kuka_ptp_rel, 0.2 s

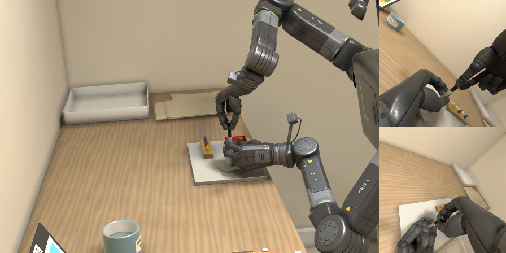R joints 135 24 -114 115 -93 92 -53, 468 -119 142, 0 0 -100, 73 -68 0, 1, tips 15 38 124, 24 55 126, 6 54 125, -10 40 63, -21 39 57. L joints 43 13 -74 118 -38 -71 152, 466 -114 82, 55 -83 -9, -83 -55 0, 6, tips 16 -35 124, 24 -56 126, 6 -57 126, -10 -43 56, -22 -42 51. Torso joints 183. Base. Camera 558 1551 741, 1 -94 -34, -100 1 -6

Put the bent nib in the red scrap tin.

R: PTP_REL {A1 -0.10, A2 7.51, A3 0.40, A4 5.04, A5 -6.82, A6 -9.54, A7 -17.75}
R: GRIP(0.3)
R: SET_ring({ring_x 0.0, ring_y 1.0, ring_z -0.3})
R: SET_little({little_x -0.5, little_y 0.0, little_z -1.3})
L: GRIP(0.0)
